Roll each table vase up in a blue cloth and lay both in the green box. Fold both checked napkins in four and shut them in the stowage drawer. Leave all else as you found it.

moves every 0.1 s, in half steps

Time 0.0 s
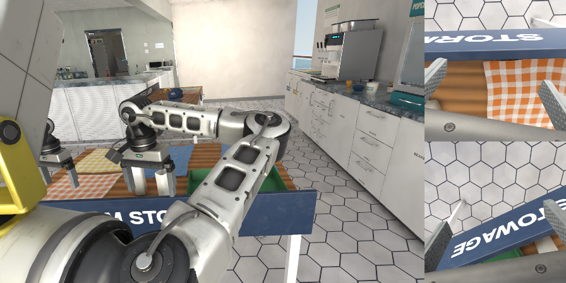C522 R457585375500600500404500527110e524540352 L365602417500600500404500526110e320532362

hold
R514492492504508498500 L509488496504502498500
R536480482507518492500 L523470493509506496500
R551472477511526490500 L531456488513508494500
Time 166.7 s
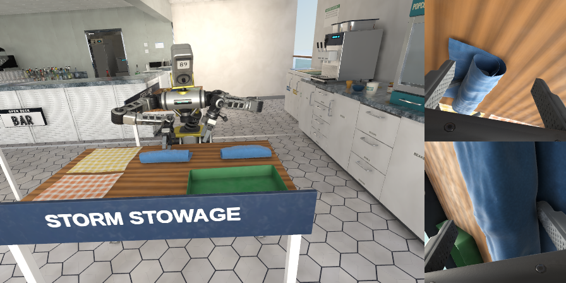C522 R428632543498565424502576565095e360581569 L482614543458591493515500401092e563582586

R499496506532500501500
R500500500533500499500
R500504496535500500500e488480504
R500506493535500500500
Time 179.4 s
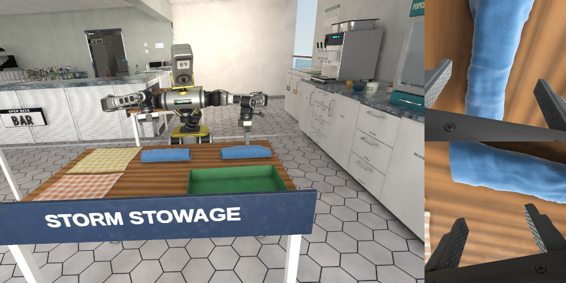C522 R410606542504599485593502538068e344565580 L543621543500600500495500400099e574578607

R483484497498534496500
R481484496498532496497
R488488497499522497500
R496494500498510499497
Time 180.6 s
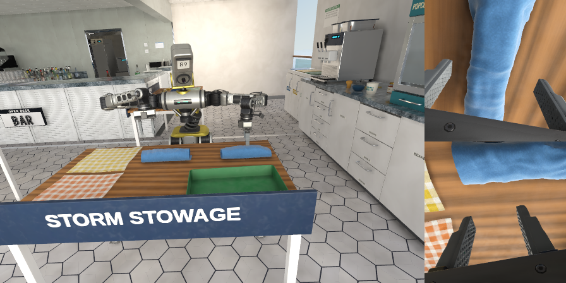C522 R407602541503598483599500515050e342564582 L543623543500600500495500400099e575578608

L501552503501496498500
L499548502500496500500
L499540502
L500536500
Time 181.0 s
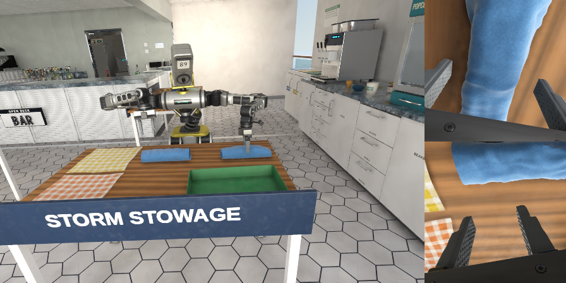C522 R407602541503598483599500515050e342564582 L543633544500600500498500400099e575581608

L500534500
L500528500
L500514500
hold
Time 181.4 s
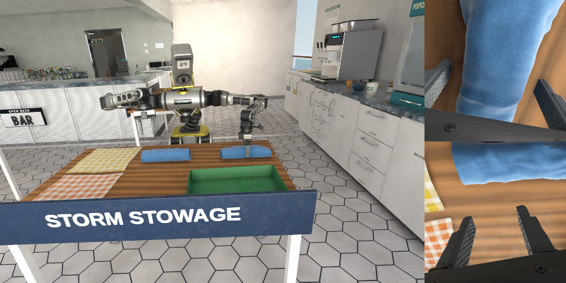C522 R407602541503598483599500515050e342564582 L543640544500600500498500400099e575582608

hold
L500500500500500500496
hold
L498500499500500500496
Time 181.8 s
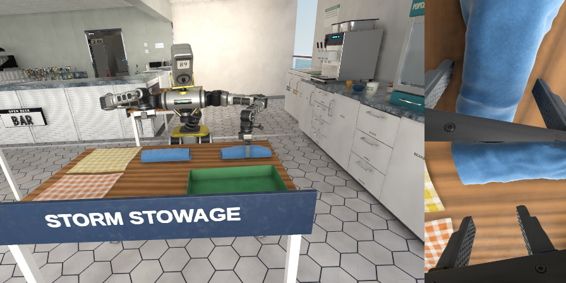C522 R407602541503598483599500515050e342564582 L543640544500600500498500400091e575582608

hold
L500500500500500500496
hold
L500500500500500500496
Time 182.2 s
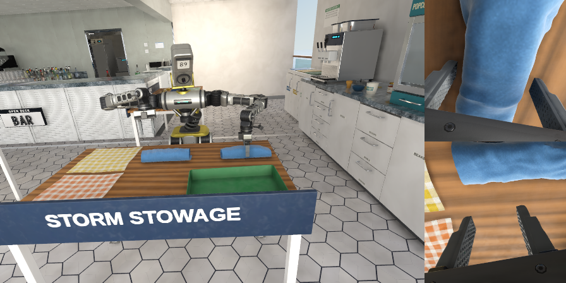C522 R407602541503598483599500515050e342564582 L543640544500600500498500400087e575582608

hold
L500500500500500500496
hold
L500500500500500500496
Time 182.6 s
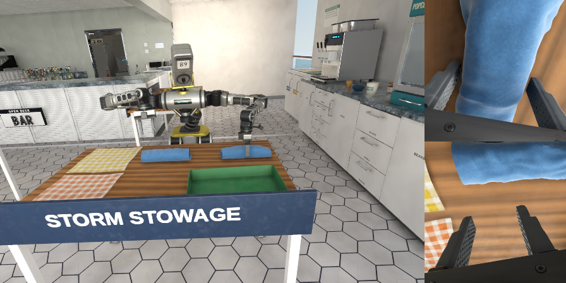C522 R407602541503598483599500515050e342564582 L543640544500600500498500400075e575582608

hold
L500500500500500500496
hold
L500498500500500500496
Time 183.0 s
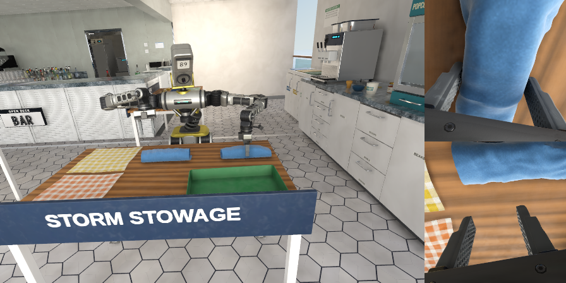C522 R407602541503598483599500515050e342564582 L543640544500600500498500400067e575582608

hold
L500500500500500500496
hold
L500500500500500500496
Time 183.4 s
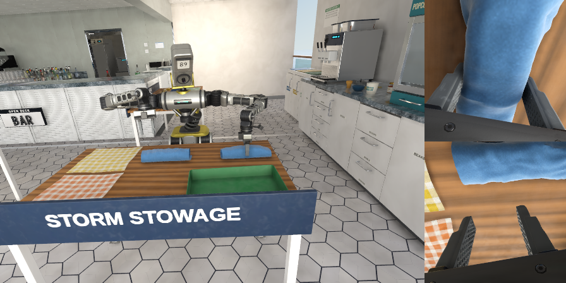C522 R407602541503598483599500515050e342564582 L543639544500600500498500400059e575582608

hold
L500500500500500500496
hold
L500500500500500500496
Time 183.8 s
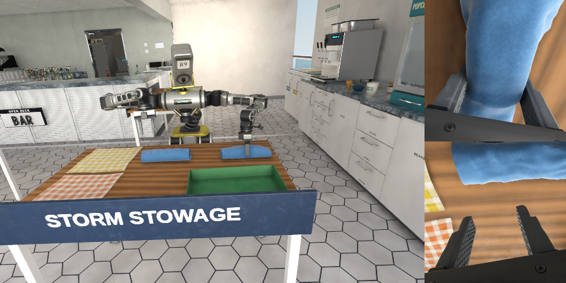C522 R407602541503598483599500515050e342564582 L543639544500600500498500400051e575582608

hold
L500500500500500500496
hold
L501500498500500500496
hold
L500502500500500500496
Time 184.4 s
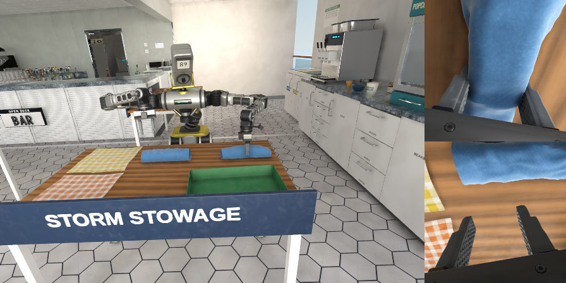C522 R407602541503598483599500515050e342564582 L543639544500600500498500400049e575582608

hold
hold
L499482502
L501462503
L501452503500500500505
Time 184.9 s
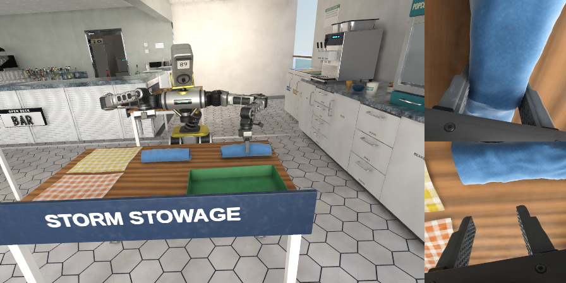C522 R407602541503598483599500515050e342564582 L543634544500600500498500400049e575581608

L500450504
L500450504
L502452504
L510450506500490500500
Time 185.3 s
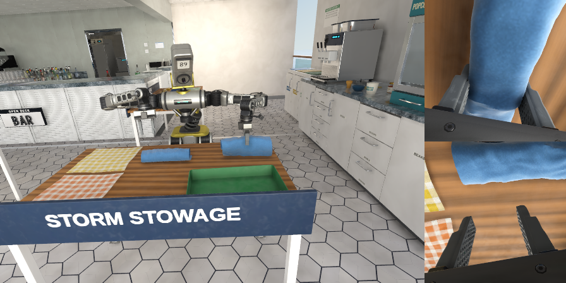C522 R407602541503598483599500515050e342564582 L543624545500600500499500400049e575579609

L518450509500480500500
L522450511500474500500
L522450511500474500500
L521450512500476500500
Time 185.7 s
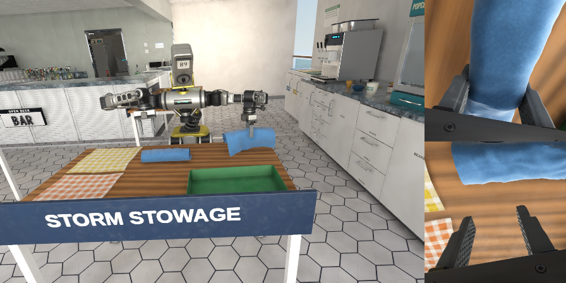C522 R407602541503598483599500515050e342564582 L548613547500600500518500402049e576577611

L521448512500476500500
L522448511500474500500
L520454510500476500500
L513472505500486500500
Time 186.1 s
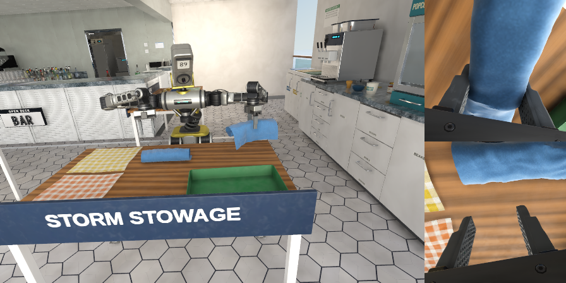C522 R407602541503598483599500515050e342564582 L553602550500600500535500406049e576575612

hold
L500498500
hold
hold
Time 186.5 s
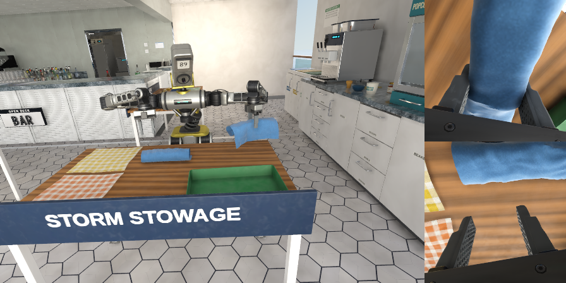C522 R407602541503598483599500515050e342564582 L553602550500600500535500407049e576575612

hold
B500500498
B500500496
B501500493
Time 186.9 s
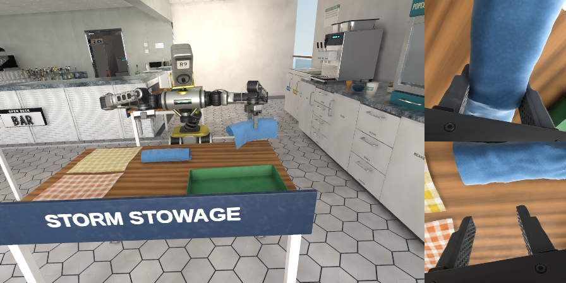C522 R406602541503598483599500514050e342564583 L552602549500600500535500406049e576575611

B502500491
B502500489
B502500487
B503500485
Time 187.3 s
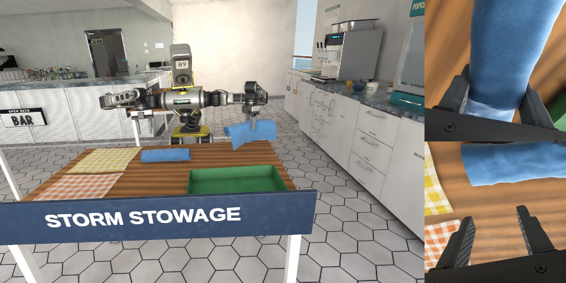C522 R402602542502598482599500511050e340564586 L548602544500600500531500405049e575575606

B503500484
B503500484
B503500484
B503500484
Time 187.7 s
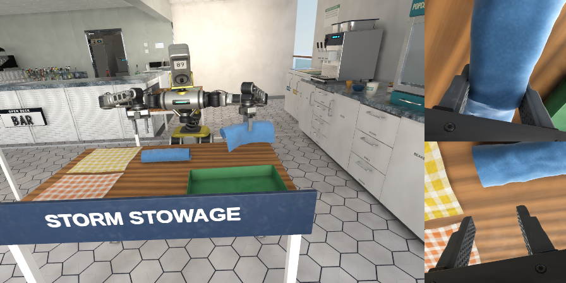C522 R397602543501598482600500506050e337564590 L543602538500600500526500404049e572575598

B503500485
B503500485
B503500487
B502500488
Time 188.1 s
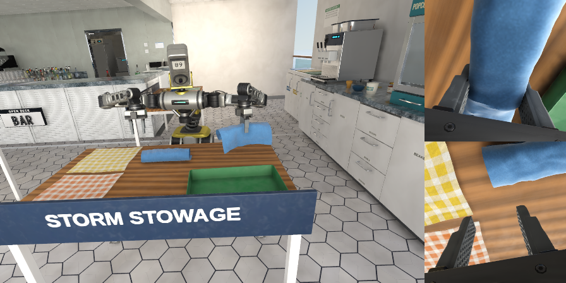C522 R392602544501598482600500501050e334564594 L538602532500600500522500402049e570575592

B502500490
B501500493
B501500496
hold
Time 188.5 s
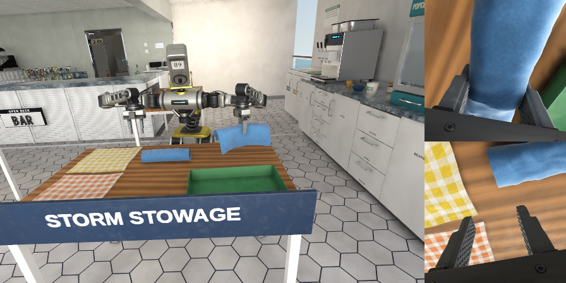C522 R390602545500598482600500499050e333564596 L536602530500600500520500402049e569575588

B500500498
B500500496
B501500494
B502500492
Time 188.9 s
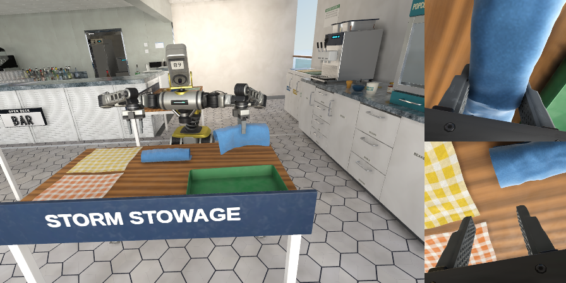C522 R389602545500598482600500498050e333564597 L534602529500600500519500402049e568575587

B503500489
B503500487
B503500485
B502500484
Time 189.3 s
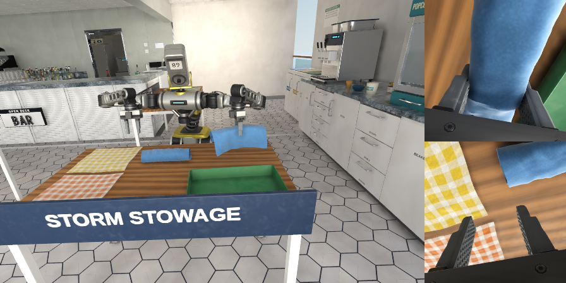C522 R385602547499598482600500494050e331564600 L529602524500600500515500401049e565575581

B503500484
B503500484
B503500484
B503500485
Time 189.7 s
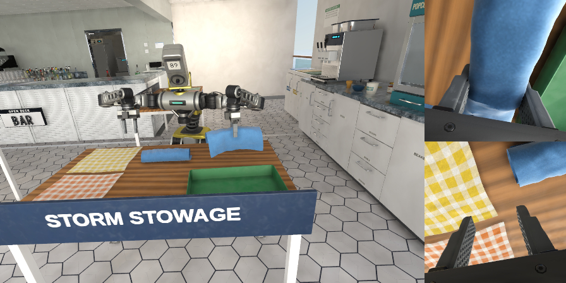C522 R380602549498598482599500489050e329564605 L523602519500600500510500400049e562575574

B502500487
B502500489
B502500492
B501500494
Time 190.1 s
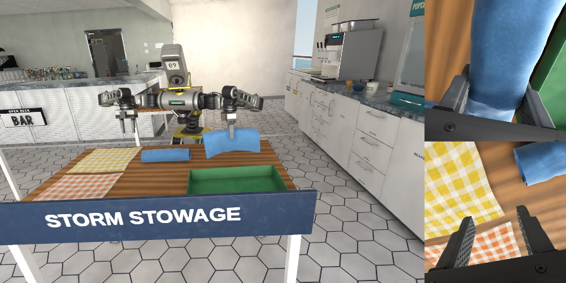C522 R377602550498598483599500486050e327564608 L519602516500600500507500400049e559575569

hold
hold
hold
hold
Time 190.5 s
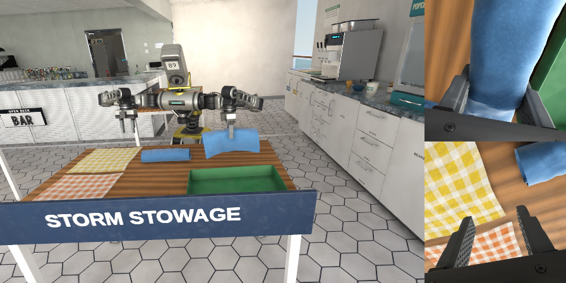C522 R376602550498598483599500485050e327564609 L519602516500600500506500400049e559575569

hold
hold
hold
hold
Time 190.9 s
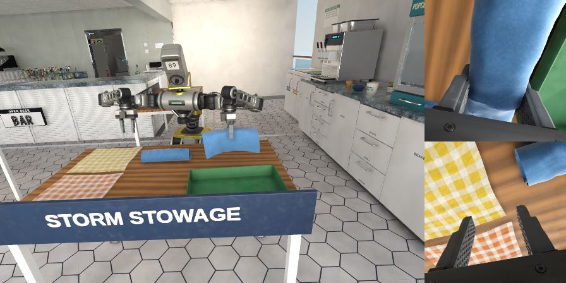C522 R376602550498598483599500485050e327564609 L519602516500600500506500400049e559575569

hold
hold
hold
hold
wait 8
